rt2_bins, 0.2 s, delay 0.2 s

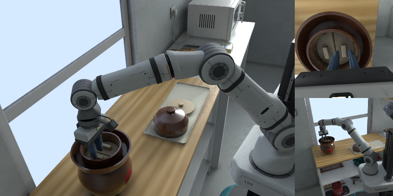R 514 -458 191, 0 0 -100, 98 20 0, 23. Base. Camera 897 75 819, -65 -52 -56, -60 80 -5

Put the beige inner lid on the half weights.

0 94 127 134 128 128 128 153 128 128 128
